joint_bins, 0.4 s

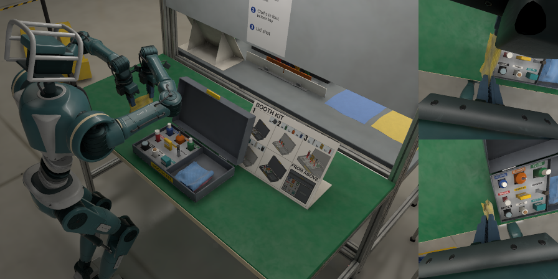R joints 93 10 -79 80 -86 102 74, 466 7 1040, -5 2 -100, -6 -100 -2, 3. L joints 102 20 -87 114 -85 93 -88, 367 14 1039, 15 0 -99, -4 -100 -1, 3. Torso joints 391. Base. Camera -444 -1265 2094, 54 53 -65, 71 -71 1

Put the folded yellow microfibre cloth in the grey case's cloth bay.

128 128 128 128 128 128 128 9 128 128 128 128 128 128 128 9 128 124 73 129
